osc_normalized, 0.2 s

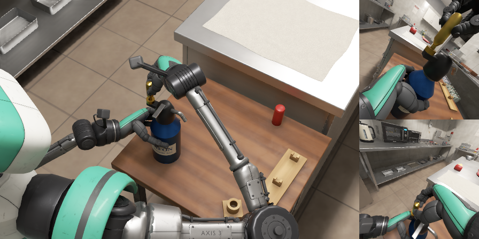R 457 -147 259, -3 43 -90, 98 18 5, 10, tips 16 34 124, 23 61 125, 7 58 125, -10 42 56, -22 42 51. L 447 -191 100, -1 -95 -31, -100 1 0, 68, tips 16 -7 124, 21 -88 125, 4 -90 125, -12 -92 121, -27 -91 109. Camera -235 -449 1135, 57 19 -80, 31 -95 0

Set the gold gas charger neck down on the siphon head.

[-0.001, 0.005, -0.027, 0.000, 0.000, 0.000, 1.00, 0.000, 0.000, 0.000, 0.000, 0.000, 0.000, 0.000, 0.000, 0.000, 0.000, 0.000, 0.000, 0.000, 0.000, 0.000, 0.000, 0.000, 0.000, 0.000, 0.000, 0.000, -0.10, 0.000, 0.000, 0.000, 0.000, 0.000, 0.000, 0.000, 0.000, 0.000, 0.000, 0.000, 0.000, 0.000, 0.000, 0.000]
